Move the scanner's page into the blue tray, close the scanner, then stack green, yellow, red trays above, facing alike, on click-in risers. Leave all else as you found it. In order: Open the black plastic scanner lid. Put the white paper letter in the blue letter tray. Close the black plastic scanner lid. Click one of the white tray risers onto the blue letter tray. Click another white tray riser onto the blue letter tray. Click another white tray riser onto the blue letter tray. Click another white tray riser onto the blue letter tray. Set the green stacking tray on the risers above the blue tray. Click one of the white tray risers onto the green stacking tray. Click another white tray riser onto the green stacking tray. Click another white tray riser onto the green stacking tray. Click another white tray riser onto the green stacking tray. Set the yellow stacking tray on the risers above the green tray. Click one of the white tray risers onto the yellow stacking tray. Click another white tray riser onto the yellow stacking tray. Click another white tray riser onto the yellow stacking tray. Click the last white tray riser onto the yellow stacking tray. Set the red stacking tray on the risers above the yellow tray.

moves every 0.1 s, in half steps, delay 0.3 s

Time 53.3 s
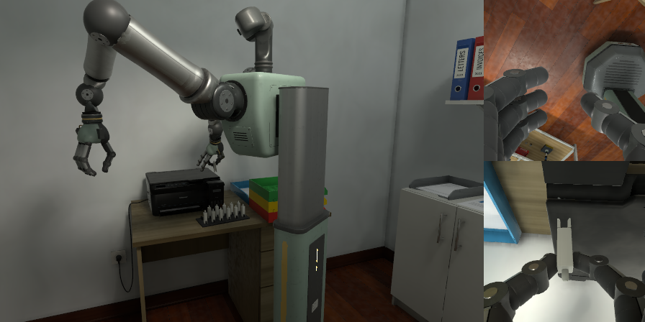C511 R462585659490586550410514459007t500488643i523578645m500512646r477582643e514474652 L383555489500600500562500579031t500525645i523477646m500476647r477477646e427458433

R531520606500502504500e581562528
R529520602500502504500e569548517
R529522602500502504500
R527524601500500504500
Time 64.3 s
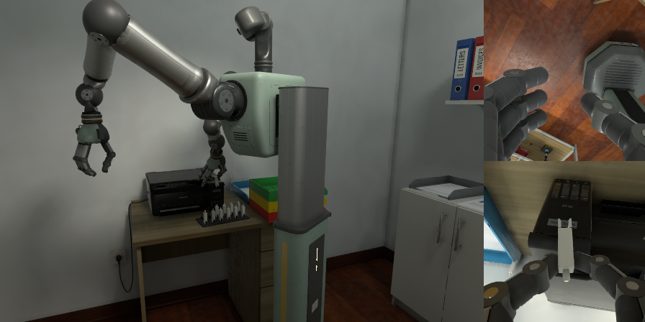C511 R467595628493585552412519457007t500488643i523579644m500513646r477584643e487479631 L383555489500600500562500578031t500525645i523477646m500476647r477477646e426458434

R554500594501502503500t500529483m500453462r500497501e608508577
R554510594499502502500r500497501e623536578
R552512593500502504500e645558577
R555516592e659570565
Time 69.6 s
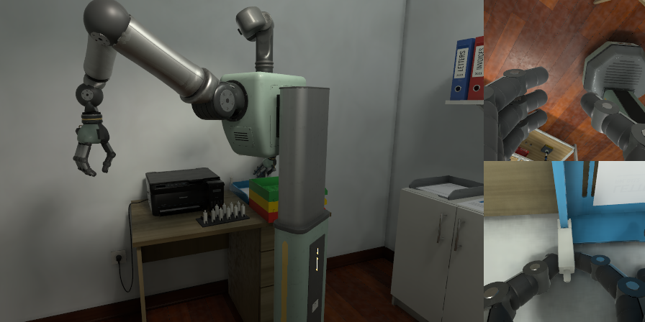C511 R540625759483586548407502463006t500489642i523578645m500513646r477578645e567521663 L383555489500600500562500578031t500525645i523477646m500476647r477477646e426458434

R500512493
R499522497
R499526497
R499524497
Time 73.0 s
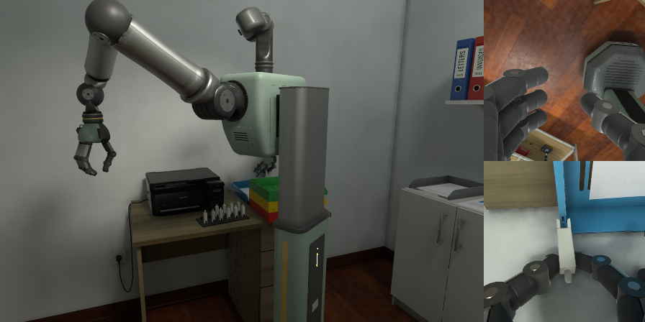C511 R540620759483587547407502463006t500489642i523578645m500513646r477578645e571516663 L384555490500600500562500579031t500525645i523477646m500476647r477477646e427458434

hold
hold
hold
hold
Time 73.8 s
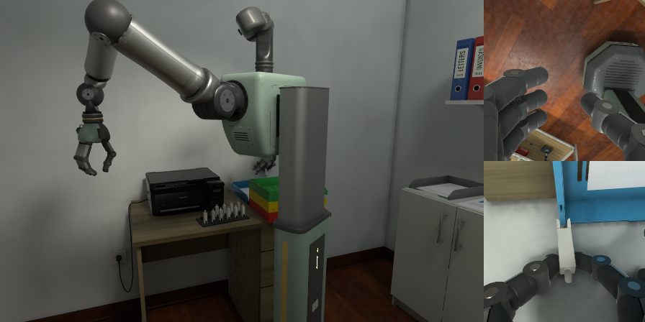C511 R540617759483587547407502463006t500489642i523578645m500513646r477578645e571515663 L384555490500600500562500578031t500525645i523477646m500476647r477477646e427458434

R504508500499500506500
R507518504497498510500
R506524501496498507500
R503522499
R502518497501500503500
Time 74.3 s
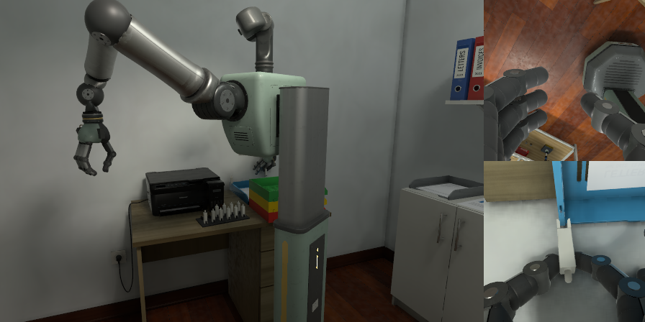C511 R540618760482586547407501463006t500489642i523578645m500513646r477578645e571515663 L384555490500600500562500579031t500525645i523477646m500476647r477477646e427458434

R500516496
R501516498
R499520497
R499522497
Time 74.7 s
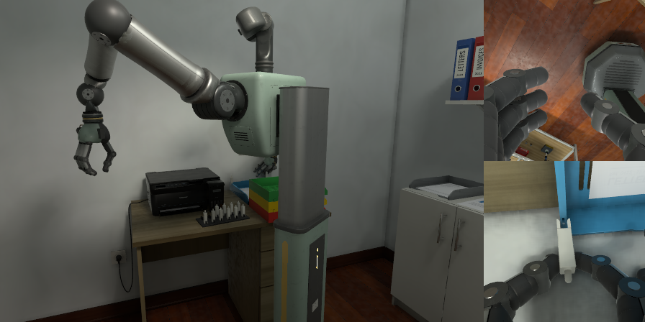C511 R541623760478587545408497462006t500489642i523578645m500513646r477578645e569520663 L384555490500600500562500579031t500525645i523477646m500476647r477477646e427458434

R500524496
R501524494
hold
hold
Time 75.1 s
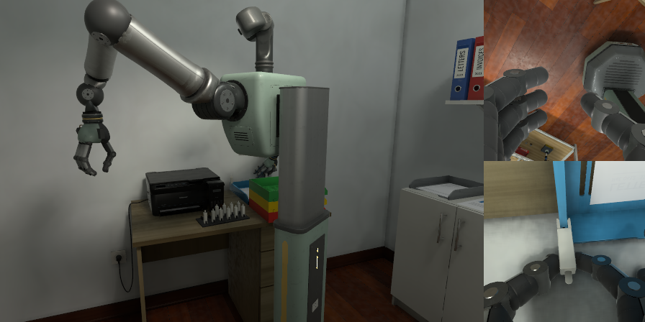C511 R541626760478586546408497462006t500490642i523578645m500513646r477578645e567523663 L384555489500600500562500578031t500525645i523477646m500476647r477477646e426458434

R500524496
hold
hold
R501508494
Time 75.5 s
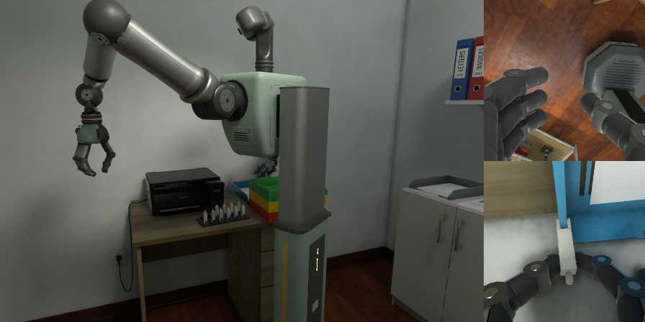C511 R541626760478586547407496462006t500490641i523578645m500514646r477578645e566524662 L383555489500600500562500578031t500525645i523477646m500476647r477477646e426458434

R503494495
R502484497
R504476493
R506482490
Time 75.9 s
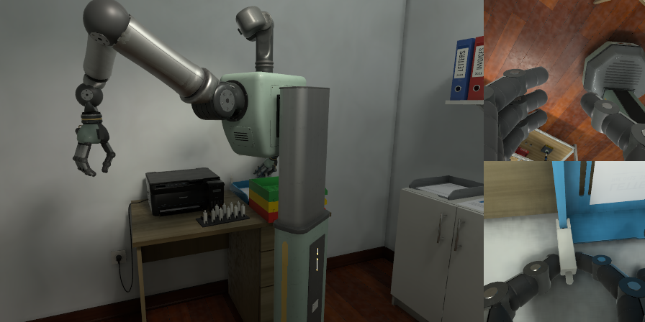C511 R541626760478586546408497462006t500490641i523578645m500514646r477578645e566523663 L383555489500600500562500578031t500525645i523477646m500476647r477477646e426458434

R504498489
R501512494
R499522497
R499526497
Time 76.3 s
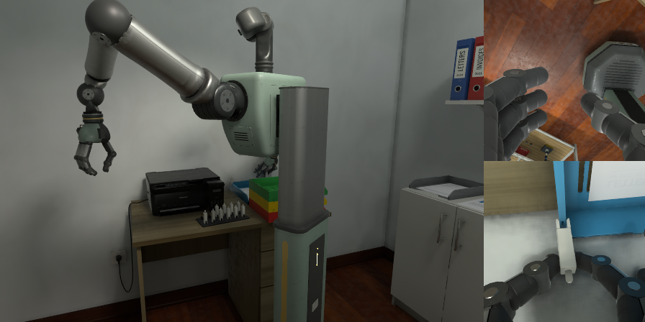C511 R541623759478586545408497462006t500490642i523578645m500514646r477578645e570520663 L384555490500600500562500578031t500525645i523477646m500476647r477477646e427458434

R499522497
R500522496
R499522497
R499522497497500498500
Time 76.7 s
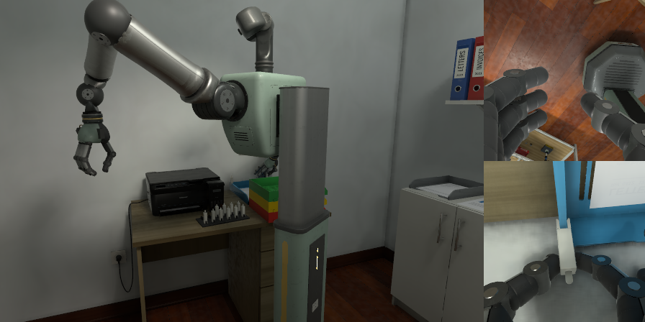C511 R541626759478586546408497462006t500490642i523578645m500514646r477578645e569522662 L384555490500600500562500578031t500525645i523477646m500476647r477477646e426458434

hold
hold
R499526497
R499528497
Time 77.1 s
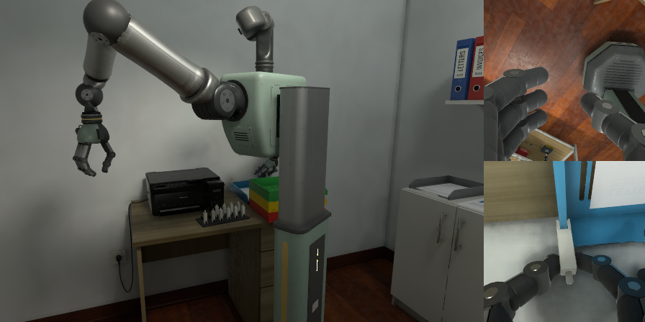C511 R541626759478586546407497462006t500490641i523578645m500514646r477578645e568523662 L383555489500600500562500578031t500525645i523477646m500476647r477477646e426458434

R500530496
Rt500528484
hold
hold
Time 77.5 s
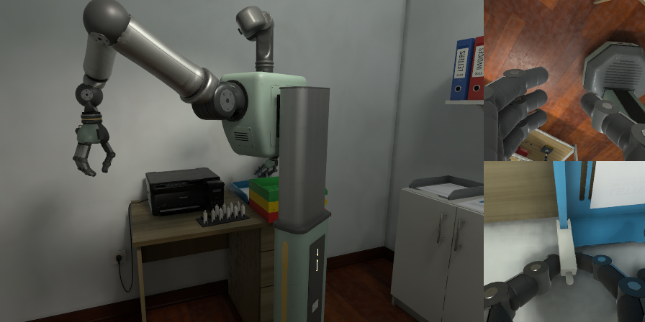C511 R541626759478586547407497462006t500490641i523578645m500514646r477578645e568524662 L383555489500600500562500578031t500525645i523477646m500476647r477477646e426458434

R498532496
R498536496
hold
hold
hold
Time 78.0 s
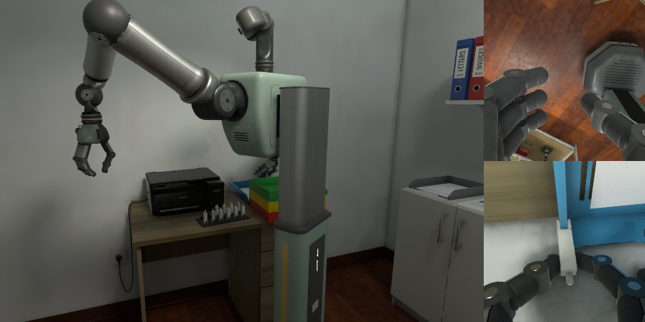C511 R541626759478586547407496462006t500490641i523578645m500514646r477578645e567524662 L383555489500600500562500578031t500525645i523477646m500476647r477477646e426458434

R498540496
R498544496
hold
hold
hold
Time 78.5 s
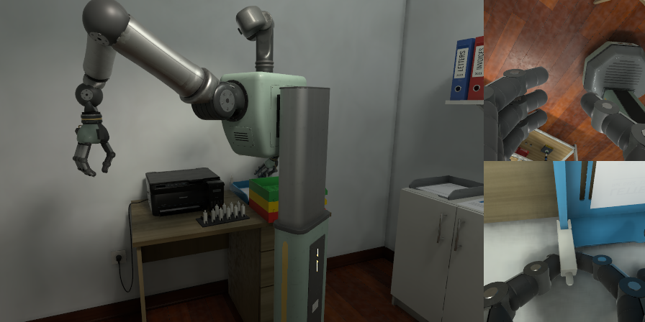C511 R541627759478585547407496462006t500490641i523578645m500514645r477578645e567525662 L383555488500600500562500578031t500525645i523477646m500476647r477477646e426458434

R498530496
R498514496e498488503
R498502496e504482505
R499488497e508478502
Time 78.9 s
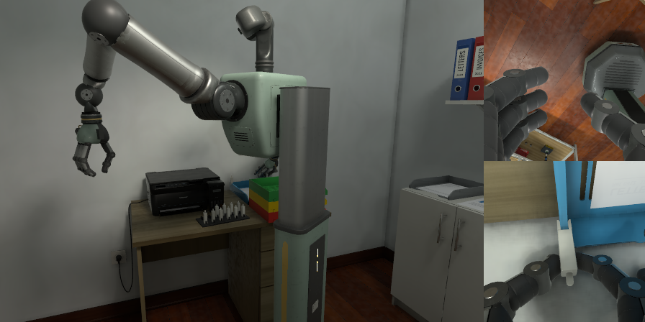C511 R542627759477585547407496462006t500490641i523578645m500514645r477578645e567525662 L384555488500600500562500578031t500525645i523477646m500476647r477477646e426458434

R499474497
R501462498
R498458499
R496462502
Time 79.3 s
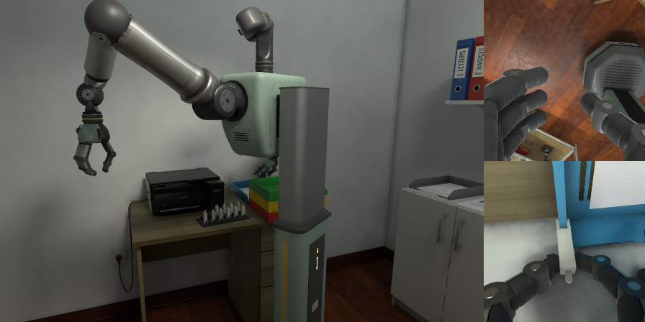C511 R541626759478587545408497462006t500490642i523578645m500514646r477578645e569521663 L383555490500600500562500579031t500525645i523477646m500476647r477477646e426458434

R495478501
hold
R500500500
hold
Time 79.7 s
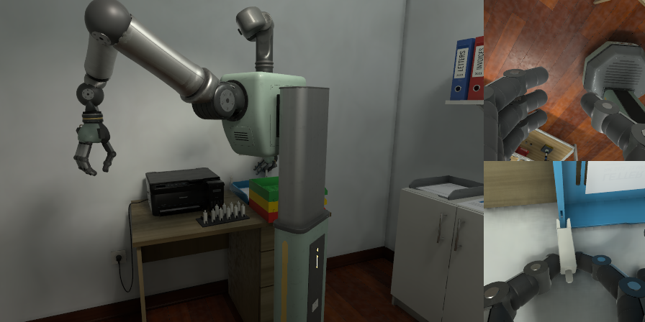C511 R540618759478586545408497462006t500490642i523578645m500514646r477578645e572516663 L384555489500600500562500579031t500525645i523477646m500476647r477477646e427458434

hold
R504512498499498502500
R504526500
R503528499
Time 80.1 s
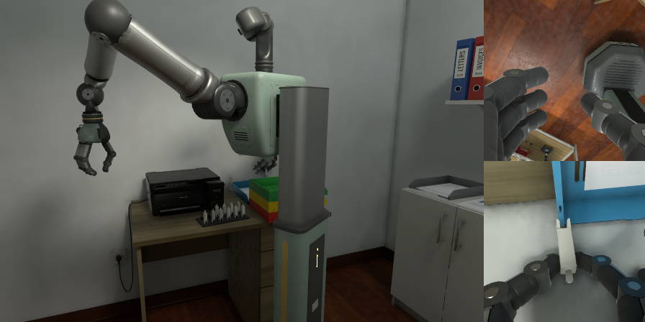C511 R540618760478587545407497462006t500490642i523578645m500514646r477578645e571515663 L384555490500600500562500579031t500525645i523477646m500476647r477477646e426458434

R501522498502500501500
R501520498
R502522497
R502524497
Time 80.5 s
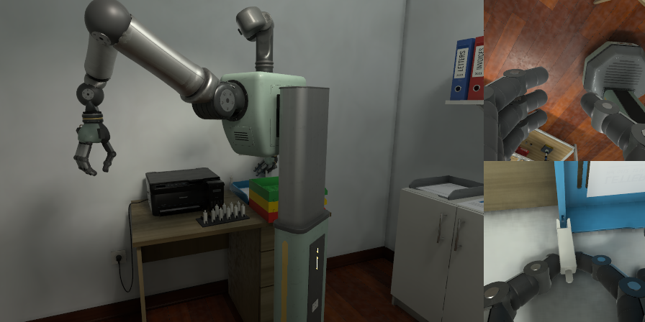C511 R541622760478587544408496461006t500490642i523578645m500514646r477578645e569519663 L384555490500600500562500579031t500525645i523477646m500476647r477477646e426458434

R499524497
R500524496
hold
hold
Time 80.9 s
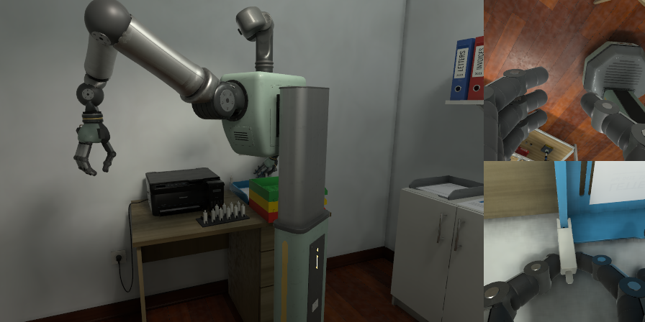C511 R541626760477586545408496461006t500490642i523578645m500514646r477578645e566523663 L384555489500600500562500578031t500525645i523477646m500476647r477477646e427458434

hold
R501508494
R501494494
R503484495
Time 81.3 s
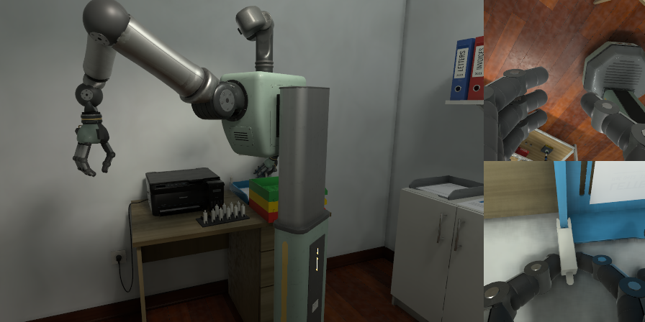C511 R541626761477586546408496462006t500490642i523578645m500514646r477578645e565524662 L383555489500600500562500578031t500525645i523477646m500476647r477477646e426458434

R504476493
R505484491
R503500490
R501514494
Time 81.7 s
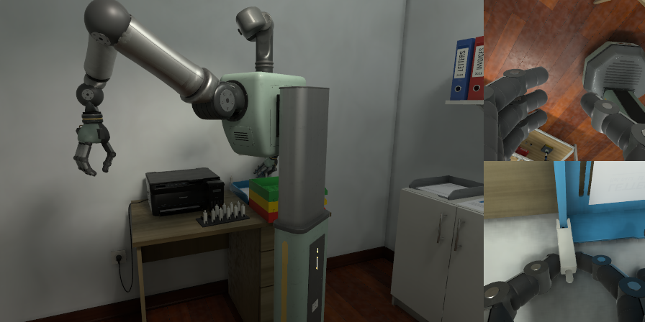C511 R541625760477586545408496461006t500490642i523578645m500514646r477578645e568521663 L383555490500600500562500579031t500525645i523477646m500476647r477477646e426458434

R502520497
R501524498
R501522498
R501522494
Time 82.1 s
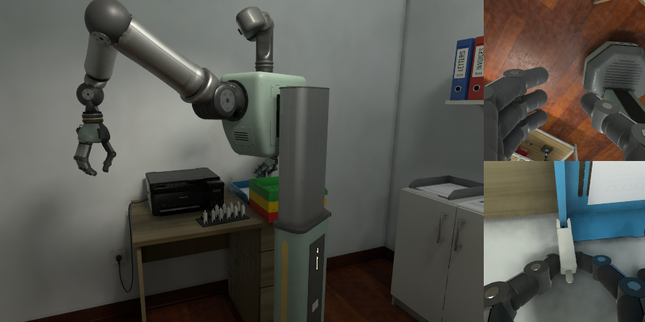C511 R541625759477586545408496461006t500490642i523578645m500514646r477578645e569521663 L384555489500600500562500579031t500525645i523477646m500476647r477477646e427458434

hold
hold
R501522498
hold
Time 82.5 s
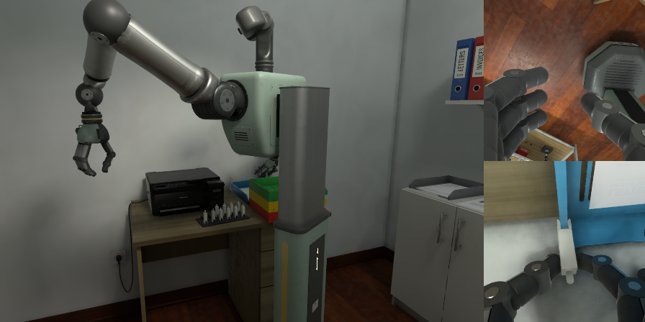C511 R541626759477586546408496462006t500490642i523578645m500514646r477578645e568523662 L383555489500600500562500578031t500525645i523477646m500476647r477477646e426458434

hold
R499526497
R499528497
R500530496
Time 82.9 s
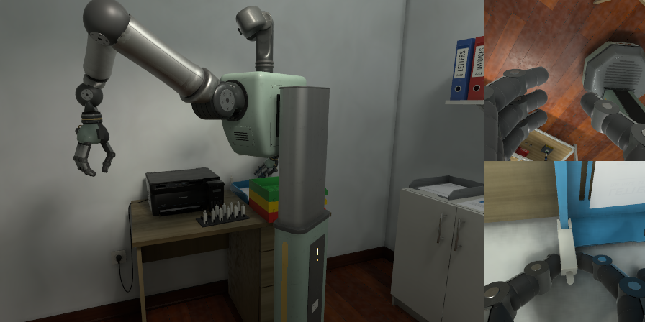C511 R541626759477586546408495462006t500491642i523578645m500514646r477578645e568523662 L383555489500600500562500578031t500525645i523477646m500476647r477477646e426458434

hold
hold
R499532497
R499536497
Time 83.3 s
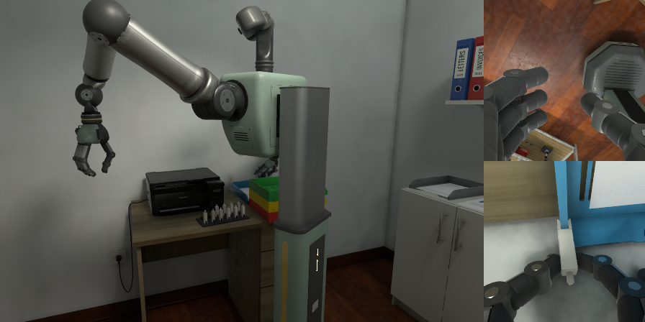C511 R541626759476585546408495462006t500491642i523578645m500514646r477578645e567524662 L383555489500600500562500579031t500525645i523477646m500476647r477477646e426458434

hold
hold
R499536497
hold
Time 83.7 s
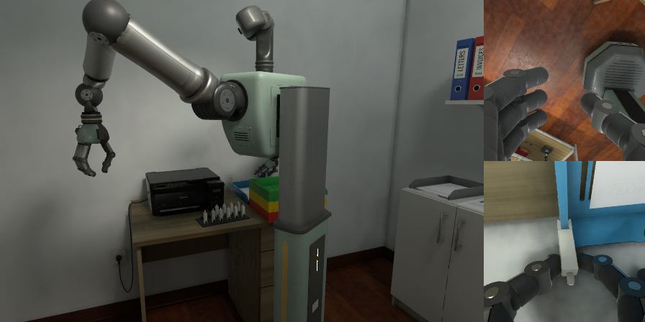C511 R541626759476585547408495462006t500491641i523578645m500515646r477578645e567524662 L383555488500600500562500578031t500525645i523477646m500476647r477477646e426458434

hold
R499540497
R499544497
hold
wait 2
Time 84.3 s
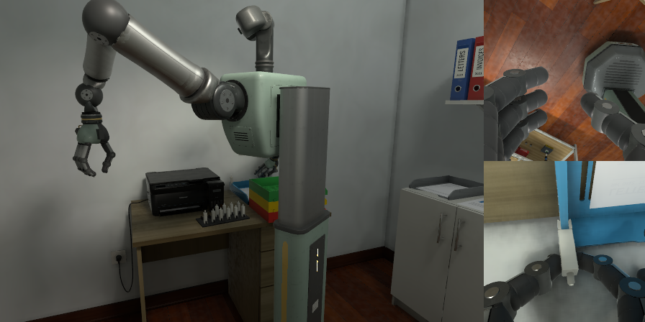C511 R541627759476585547408495462006t500491641i523578645m500515646r477578645e567525662 L383555488500600500562500578031t500525645i523477646m500476647r477477646e426458434

R500526496
R500508496
R499492497
R499478497
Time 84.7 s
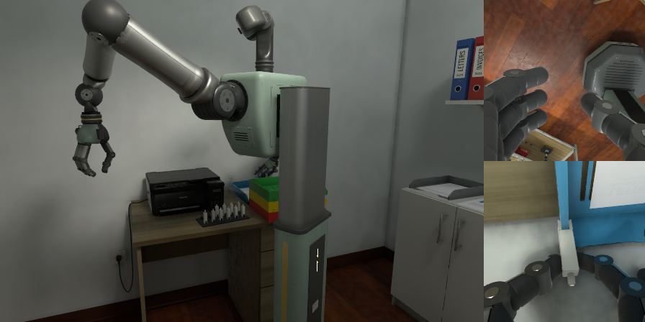C511 R541627759476585547408495462006t500491641i523578645m500515645r477578645e566525662 L384555488500600500562500578031t500525645i523477646m500476647r477477646e426458434

hold
R501492498500500500500
R502510497
R499522497
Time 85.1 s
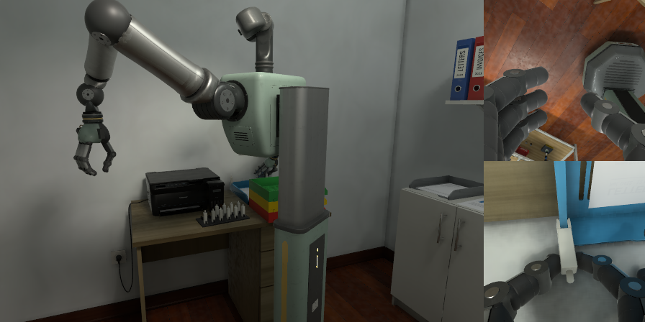C511 R541626759477586545408495461006t500490642i523578645m500514646r477578645e570521663 L383555490500600500562500579031t500525645i523477646m500476647r477477646e426458434

R498528499
R499528497
R500530496
hold
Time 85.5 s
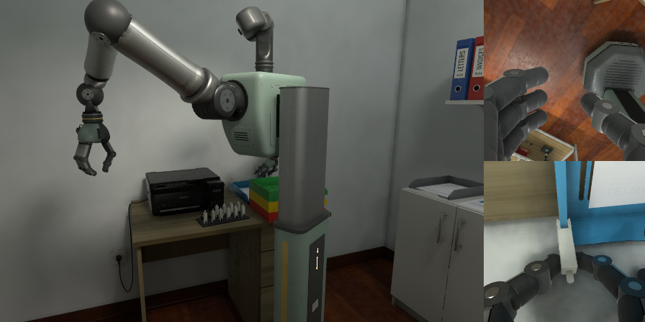C511 R541626759477586545408496461006t500490642i523578645m500514646r477578645e568523662 L384555489500600500562500579031t500525645i523477646m500476647r477477646e427458434

hold
hold
R499532497
R500536496
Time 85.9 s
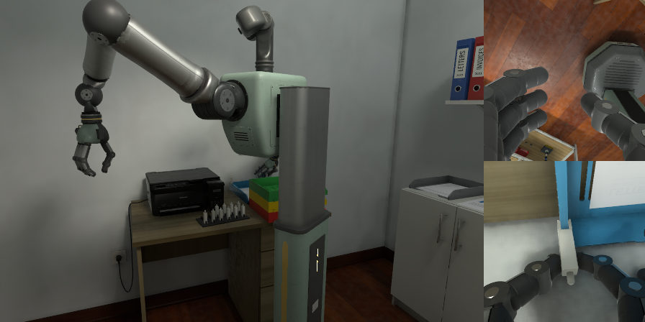C511 R541626759476586546408495461006t500491641i523578645m500515646r477578645e567525662 L383555488500600500562500578031t500525645i523477646m500476647r477477646e426458434

hold
hold
hold
R498540496
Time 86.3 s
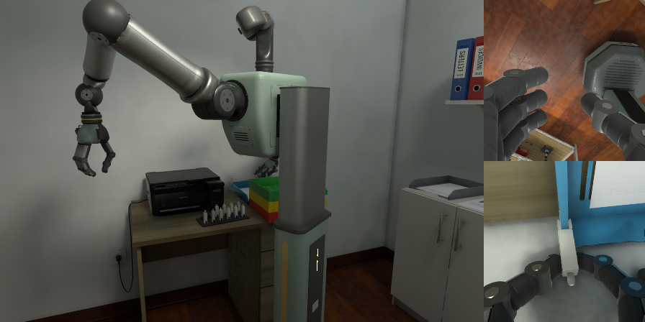C511 R541627759476585546408495461006t500491641i523578645m500515646r477578645e567525662 L383555488500600500562500578031t500525645i523477646m500476647r477477646e426458434

R498542496
R499544495
hold
R498542496
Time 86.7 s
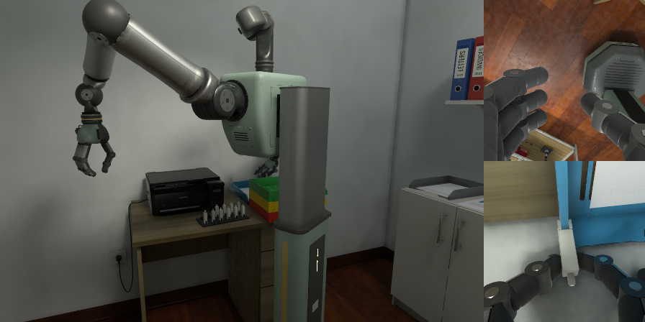C511 R541627759476585547408495461006t500491641i523578645m500515645r477578645e566525662 L383555488500600500562500578031t500525645i523477646m500476647r477477646e426458434

hold
R498540496
R498528496
R498514496e497488505
R499502497
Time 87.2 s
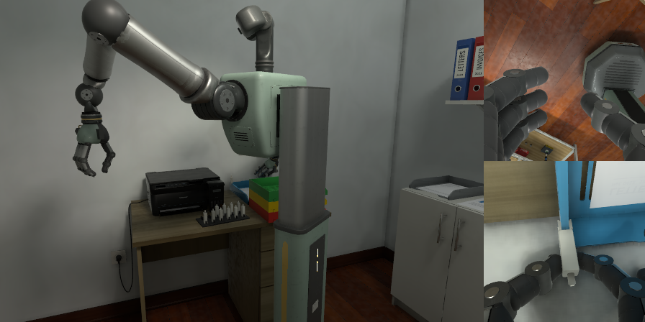C511 R541627759476585547408495461006t500492641i523578645m500515645r477578645e566526662 L384555488500600500562500578031t500525645i523477646m500476647r477477646e426458434

R499488497
R499474497
R501462498
R498458499
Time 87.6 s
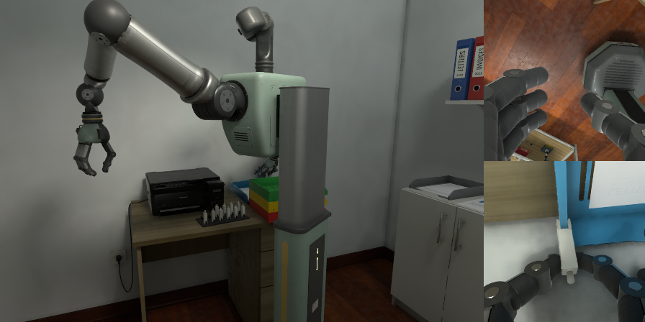C511 R541626759476586545408495461006t500491642i523578645m500515646r477578645e568522663 L383555490500600500562500578031t500525645i523477646m500476647r477477646e426458434

R496464502
R495480501
hold
hold
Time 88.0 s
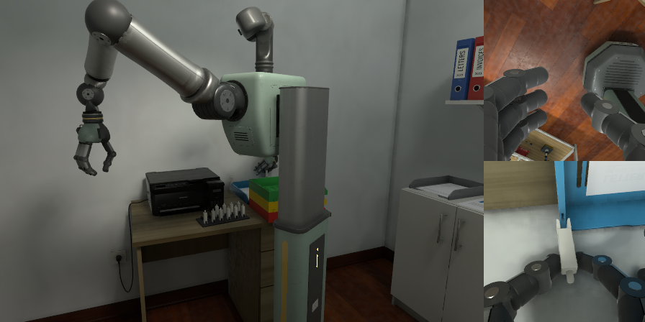C511 R541619759477586545408495461006t500490642i523578645m500514646r477578645e571517663 L384555489500600500562500579031t500525645i523477646m500476647r477477646e427458434

R501498498
R501500498
R503512499499500502500
R504526500500500504500
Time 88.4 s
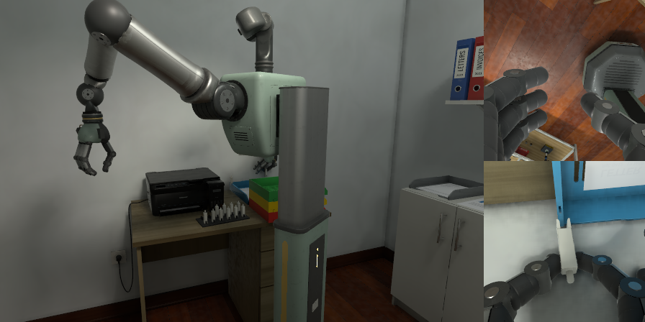C511 R540618760477587545408495461006t500490642i523578645m500514646r477578645e571516663 L383555490500600500562500579031t500525645i523477646m500476647r477477646e427458434

R503528499
R501522498
R499520497
R501522498
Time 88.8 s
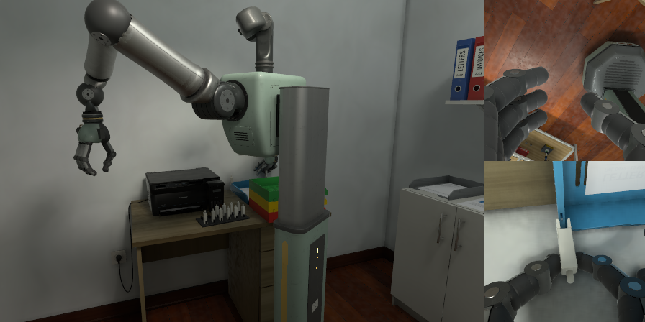C511 R541622760475586544408494461006t500490642i523578645m500514646r477578645e569519663 L384555490500600500562500579031t500525645i523477646m500476647r477477646e427458434

R501524498
R499524497
R500526496498500499500
hold
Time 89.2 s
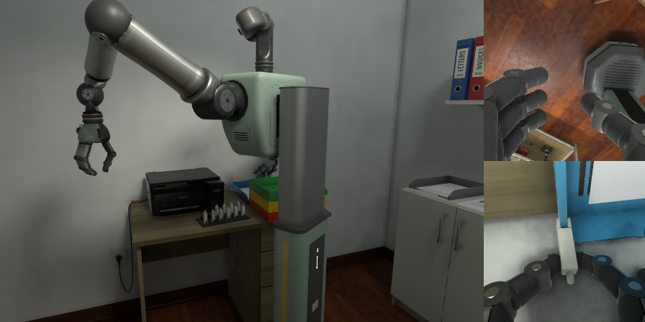C511 R541626761475586545408494461006t500491642i523578645m500514646r477578645e566523663 L384555490500600500562500578031t500525645i523477646m500476647r477477646e427458434

hold
hold
R501508494
R501494494
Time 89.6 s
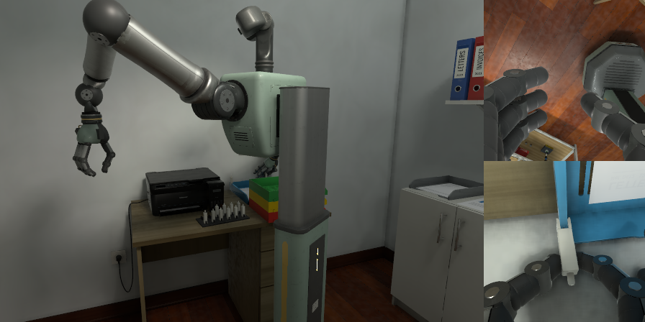C511 R541626761475586545408493461006t500491642i523578645m500515646r477578645e564526662 L383555489500600500562500578031t500525645i523477646m500476647r477477646e426458434

R502484497
R503478495
R503484490
R504498489
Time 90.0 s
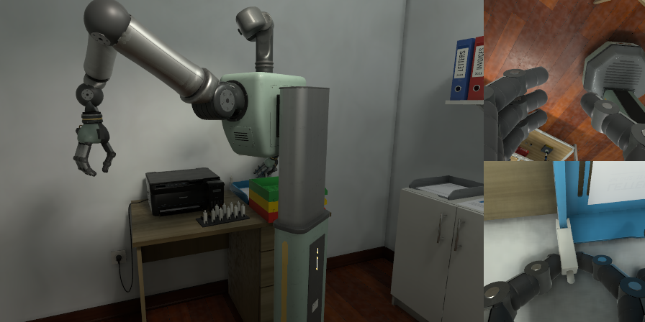C511 R541626760475586544408494461006t500491642i523578645m500514646r477578645e566524663 L383555490500600500562500579031t500525645i523477646m500476647r477477646e426458434

R502514492
R501522498
R498524499
R499522497
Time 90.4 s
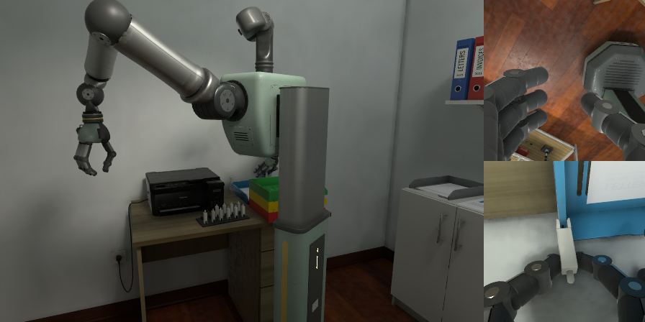C511 R541624759475586544408494461006t500491642i523578645m500514646r477578645e570521663 L384555489500600500562500579031t500525645i523477646m500476647r477477646e427458434

R500524496
hold
hold
hold
